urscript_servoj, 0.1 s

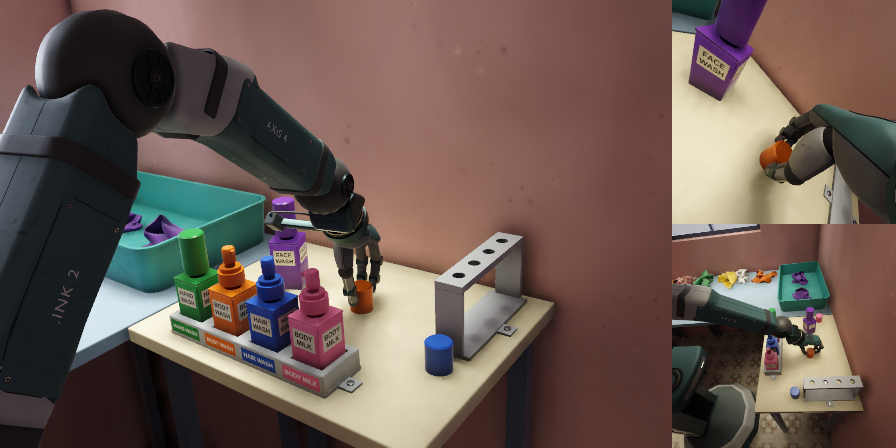R joints -12 33 94 17 0, 681 142 832, 0 0 -100, 98 20 0, 31, tips 15 23 125, 24 68 125, 6 70 125. Torso joints 469. Base. Camera 7 -395 1269, 71 61 -35, 63 -78 -7
servoj([-0.2013, 0.5686, 1.6326, 0.2908, -0.0006])
rq_move(172)
set_thumb([0.015, 0.023, 0.125])
set_index([0.024, 0.068, 0.125])
set_middle([0.006, 0.070, 0.125])
set_torso([0.469])
set_base([0.000, 0.000, 0.0000])

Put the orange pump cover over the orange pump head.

servoj([-0.2037, 0.5401, 1.6312, 0.3199, 0.0012])
rq_move(214)
set_thumb([0.016, 0.032, 0.123])
set_index([0.023, 0.065, 0.125])
set_middle([0.006, 0.065, 0.124])
set_base([0.000, 0.000, -0.0002])
